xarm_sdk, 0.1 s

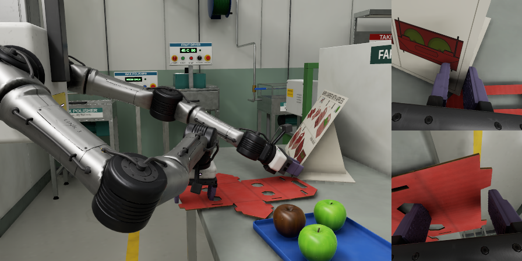R 449 -99 870, -7 28 -96, -100 -4 6, 84. L 798 29 890, 88 7 -48, -2 -98 -19, 22. Base. Camera 336 -967 1209, 14 97 -18, 99 -14 -2
right.set_servo_cartesian([449.2, -98.7, 869.8, 176.3, 16.3, -88.5])
right.set_gripper_position(758)
left.set_servo_cartesian([798.1, 28.9, 890.2, -158.6, -59.1, -20.0])
left.set_gripper_position(202)
base.move(0.0, 0.0, 0.0)

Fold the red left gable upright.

right.set_servo_cartesian([438.8, -102.9, 865.9, 174.2, 15.4, -90.2])
right.set_gripper_position(727)
left.set_servo_cartesian([804.5, 37.5, 889.2, -157.9, -59.3, -20.1])
left.set_gripper_position(190)
base.move(0.0, 0.1, 0.0)
